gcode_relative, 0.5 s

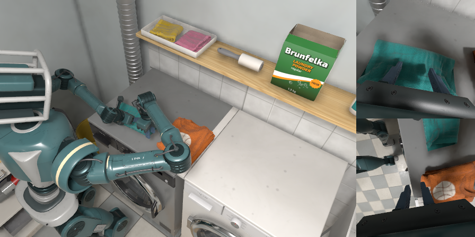R 401 -192 1015, 0 -1 -100, 99 10 0, 26. L 490 29 897, 70 8 -71, 12 -99 1, 68. Base. Camera -147 -763 1998, 53 40 -75, 61 -79 1

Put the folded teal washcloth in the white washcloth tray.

T2 G91 G1 X10.7 Y0.8 Z-18.3 A0.3 B-0.4 C-0.4 S68.1
